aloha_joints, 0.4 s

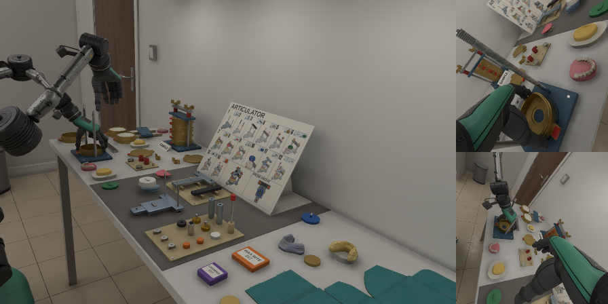R joints 93 71 -40 102 109 -93 -20, 479 -293 272, 1 1 -100, 57 82 1, 96, tips 15 -12 123, 21 106 124, 4 106 125, -13 107 122, -28 104 102. L joints 121 30 -112 114 60 -56 63, 512 -10 34, 6 9 -99, -84 54 0, 88, tips 14 6 124, 24 -99 125, 7 -95 126, -10 -43 56, -22 -42 51. Torso joints 153. Base. Camera 90 -1473 513, 59 75 -31, 80 -60 6
[2.106, 0.528, -1.949, 1.997, 1.052, -0.973, 1.097, 0.91, 0.014, 0.006, 0.124, 0.024, -0.099, 0.125, 0.007, -0.095, 0.126, -0.010, -0.043, 0.056, -0.022, -0.042, 0.051, 1.615, 1.246, -0.702, 1.775, 1.906, -1.626, -0.340, 1.00, 0.015, -0.012, 0.123, 0.021, 0.106, 0.124, 0.004, 0.106, 0.125, -0.013, 0.107, 0.122, -0.028, 0.104, 0.102, 0.153, 0.000, 0.000, 0.000]

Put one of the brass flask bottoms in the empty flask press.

[2.118, 0.534, -1.939, 2.002, 1.073, -0.982, 1.086, 0.76, 0.017, -0.029, 0.125, 0.022, -0.080, 0.127, 0.007, -0.078, 0.124, -0.010, -0.043, 0.056, -0.021, -0.042, 0.051, 1.615, 1.249, -0.701, 1.779, 1.909, -1.625, -0.339, 1.00, 0.015, -0.012, 0.123, 0.021, 0.106, 0.124, 0.004, 0.106, 0.125, -0.013, 0.107, 0.122, -0.028, 0.104, 0.102, 0.153, 0.000, 0.000, 0.000]
